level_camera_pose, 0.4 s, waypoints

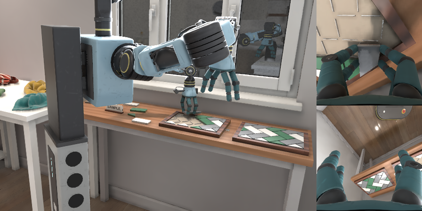R 221 231 968, 0 100 0, -53 0 85, 112, tips 19 -66 131, 19 66 131, -19 66 131, -19 -66 131. L 179 461 1480, 2 100 -8, -33 8 94, 39, tips 19 27 131, 19 -29 131, -19 -29 131, -19 26 131. Base. Camera 506, 1 28 96, 100 -3 0
R555558492500600500447500585112t500500500i500500500m500500500r500500500 L545615620502600492467508594039t500500500i500500500m500500500r500500500 B500500500

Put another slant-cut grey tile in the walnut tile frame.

L545617620502600492467508594024t500491498i500515496m500514497r500486496
